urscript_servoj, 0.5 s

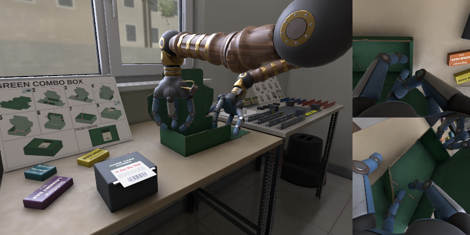R joints 54 37 -102 69 95 -52 0, 590 -48 809, -1 75 -66, 100 2 0, 191, tips 0 -106 177, 1 0 173, 5 104 179, -38 -1 179. L joints -17 7 11 92 -2 -98 -40, 592 182 856, 1 0 -100, -70 71 0, 0, tips 0 -34 121, 32 5 178, 0 -22 179, -30 0 179. Torso joints 578. Base. Camera 57 583 1067, 76 -59 -26, -62 -79 -1
servoj([0.9404, 0.6446, -1.7737, 1.1975, 1.6642, -0.9039, 0.0031]) # right
rq_move(6) # right
set_thumb([0.000, -0.106, 0.177]) # right
set_index([0.001, 0.000, 0.173]) # right
set_middle([0.005, 0.104, 0.179]) # right
set_ring([-0.038, -0.001, 0.179]) # right
servoj([-0.2883, 0.1265, 0.1948, 1.6016, -0.0265, -1.7166, -0.7050]) # left
rq_move(255) # left
set_thumb([0.000, -0.034, 0.121]) # left
set_index([0.032, 0.005, 0.178]) # left
set_middle([0.000, -0.022, 0.179]) # left
set_ring([-0.030, 0.000, 0.179]) # left
set_torso([0.578])
set_base([0.000, 0.000, 0.0000])

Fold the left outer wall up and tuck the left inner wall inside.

servoj([0.9362, 0.6371, -1.7631, 1.1800, 1.6760, -0.9076, -0.0311]) # right
rq_move(11) # right
set_middle([0.004, 0.102, 0.179]) # right
set_ring([-0.044, 0.002, 0.179]) # right
servoj([-0.3390, 0.1577, 0.1538, 1.6049, -0.0241, -1.7557, -0.6362]) # left
rq_move(184) # left
set_thumb([0.000, 0.040, 0.179]) # left
set_index([0.040, 0.000, 0.179]) # left
set_middle([0.000, -0.040, 0.179]) # left
set_ring([-0.040, 0.000, 0.179]) # left
